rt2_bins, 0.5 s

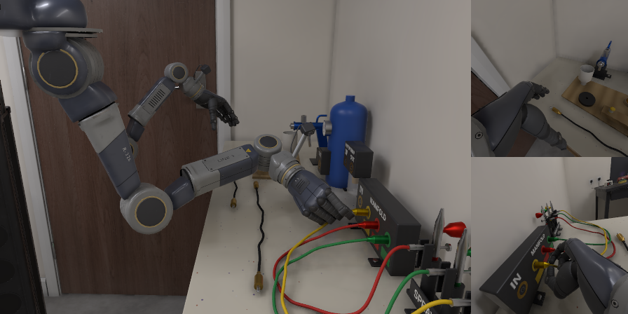R 570 -424 847, 67 -47 -58, -48 -87 14, 0, tips 16 42 105, 18 59 107, 7 45 62, -10 43 56, -22 42 51. L 548 201 919, 22 -42 -88, -88 -47 0, 96, tips 15 12 123, 21 -106 124, 4 -106 125, -13 -107 122, -28 -104 102. Base. Camera 80 -946 1179, 39 87 -29, 91 -40 0

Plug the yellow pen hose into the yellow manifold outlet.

0 121 128 126 128 128 128 255 128 128 128 128 128 128 128 128 128 128 128 128 128 128 128 129 128 127 128 128 128 0 128 128 128 128 128 128 128 128 128 128 128 128 128 128 128 128 128 128
